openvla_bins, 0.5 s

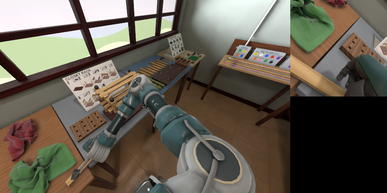R -296 324 571, -5 69 72, -84 -42 34, 26, tips 14 19 124, 15 75 125, 6 44 74, -10 40 66, -22 39 60. Base. Camera 669, 0 -71 -70

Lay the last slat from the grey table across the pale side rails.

127 135 135 128 128 128 68 128 128 128 128 128 128 128 128 128 128 128 128 128 128 128 128 128 128
